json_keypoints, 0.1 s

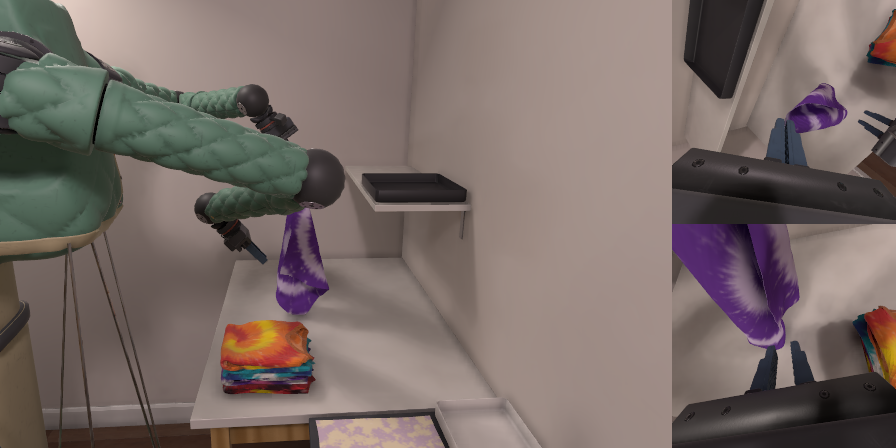R 486 312 987, 66 4 -75, 6 -100 0, 20. L 591 344 1262, 57 0 -82, -81 -17 -56, 2. Base. Camera 442 -1033 1472, 18 94 -27, 98 -19 2
{"right": {"points": [406.7, 307.1, 1076.9, 485.1, 331.4, 987.1, 487.4, 291.7, 987.2]}, "left": {"points": [523.0, 343.8, 1360.3, 582.3, 342.2, 1255.4, 599.9, 345.9, 1267.6]}, "base": [0.0, 0.0, 0.000]}

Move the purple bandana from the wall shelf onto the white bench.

{"right": {"points": [421.7, 311.2, 1063.5, 501.5, 333.9, 974.6, 502.8, 294.2, 974.5]}, "left": {"points": [523.1, 343.0, 1360.4, 581.8, 341.3, 1255.1, 600.5, 345.2, 1268.0]}}
